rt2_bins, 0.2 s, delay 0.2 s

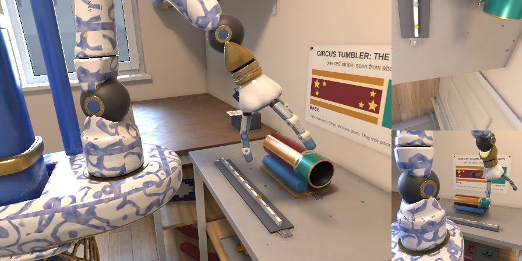R 417 -182 210, 41 -21 -89, 82 -35 46, 142, tips 0 -82 147, 71 41 147, -71 41 147. Base. Camera 104 -671 429, 23 92 -32, 96 -26 -6

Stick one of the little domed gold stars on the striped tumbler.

0 126 129 105 140 146 129 37 128 132 128 124 126 128 132 126 128 128 128 128
